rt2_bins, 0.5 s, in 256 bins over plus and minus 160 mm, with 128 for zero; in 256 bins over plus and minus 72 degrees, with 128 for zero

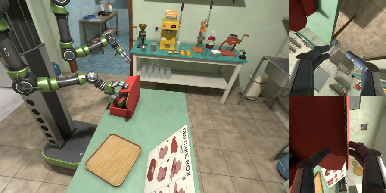R 568 -20 964, 100 0 3, -3 0 100, 46, tips 0 -28 145, 12 34 148, -12 35 148. L 455 419 962, 73 -22 -64, -23 81 -54, 40, tips 0 29 146, 12 -28 147, -12 -28 147. Base. Camera 822 -775 1534, -13 78 -61, 98 20 4

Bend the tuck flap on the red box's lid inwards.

0 129 128 154 128 113 128 188 128 128 128 128 123 127 128 123 127 139 111 127 107 132 138 174 128 128 128 128 128 128 128 128 128 128 128 128
